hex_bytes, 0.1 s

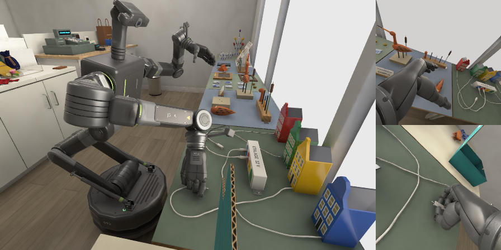R 39 461 411, 0 100 0, -8 0 -100, 0, tips 17 37 105, 19 57 106, 6 44 65, -9 40 58, -21 41 53. L 92 173 1050, 19 59 -79, -96 -5 -26, 96, tips 15 12 123, 21 -106 124, 4 -106 125, -13 -107 122, -28 -104 102. Base. Camera 456, 0 48 88, 100 -1 0

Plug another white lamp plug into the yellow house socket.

800800800800800800FFF800800800800800800800800800800800800800800800800800800800800800000800800800800800800800800800800800800800800800800800800
